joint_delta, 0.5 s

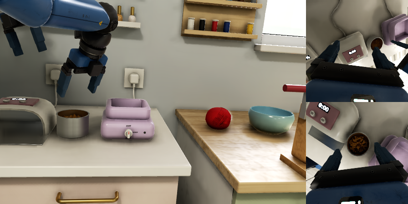R joints -15 28 61 28 -81 105, 576 37 142, 2 46 -89, 100 -5 0, 94. L joints 6 15 103 9 -103 -168, 551 246 239, 26 -15 -95, 22 -95 21, 94. Torso joints 815. Camera 91 -588 295, 79 57 -22, 60 -80 7

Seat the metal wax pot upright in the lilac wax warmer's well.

R500500507499494504500 L500504503500493501500 T481
